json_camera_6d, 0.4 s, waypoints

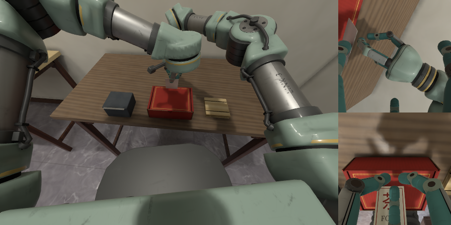R 25 -181 603, -1 71 71, 83 40 -39, 16, tips 0 -16 147, 14 8 147, -14 8 147. L 19 -215 478, -4 -34 94, -81 -54 -23, 142, tips 0 82 147, 71 -41 147, -71 -41 147. Base. Camera 492, 0 -60 -80
{"right": {"position": [0.025, -0.181, 0.603], "rotation": [0.561, -0.580, 0.591, 0.828, 0.403, -0.391], "gripper": 0.016, "thumb": [0.000, -0.016, 0.147], "index": [0.014, 0.008, 0.147], "middle": [-0.014, 0.008, 0.147]}, "left": {"position": [0.019, -0.215, 0.478], "rotation": [-0.586, 0.769, 0.255, -0.809, -0.539, -0.235], "gripper": 0.142, "thumb": [0.000, 0.082, 0.147], "index": [0.071, -0.041, 0.147], "middle": [-0.071, -0.041, 0.147]}, "base": [0.000, 0.000, 0.000]}

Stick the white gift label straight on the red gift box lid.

{"right": {"position": [0.024, -0.181, 0.603], "rotation": [0.561, -0.580, 0.591, 0.828, 0.403, -0.391], "gripper": 0.016, "thumb": [0.000, -0.016, 0.147], "index": [0.014, 0.008, 0.147], "middle": [-0.014, 0.008, 0.147]}, "left": {"position": [0.018, -0.188, 0.489], "rotation": [-0.585, 0.771, 0.253, -0.811, -0.542, -0.221], "gripper": 0.142, "thumb": [0.000, 0.082, 0.147], "index": [0.071, -0.041, 0.147], "middle": [-0.071, -0.041, 0.147]}, "base": [0.000, 0.000, 0.000]}
